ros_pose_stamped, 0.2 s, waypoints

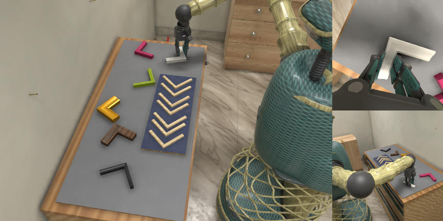R 645 -393 37, 1 0 -100, 88 47 1, 27. Base. Camera 334 986 1102, 19 -64 -74, -96 -28 0
pose: {position: {x: 0.6452, y: -0.3932, z: 0.0374}, orientation: {x: 0.517, y: 0.856, z: 0.004, w: 0.005}}
gripper: {position: 0.0271}
base: {forward: 0.0000, left: 0.0000, turn_left: 0.000}

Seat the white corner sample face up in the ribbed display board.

pose: {position: {x: 0.6451, y: -0.3927, z: 0.0427}, orientation: {x: 0.517, y: 0.856, z: 0.004, w: 0.005}}
gripper: {position: 0.0005}
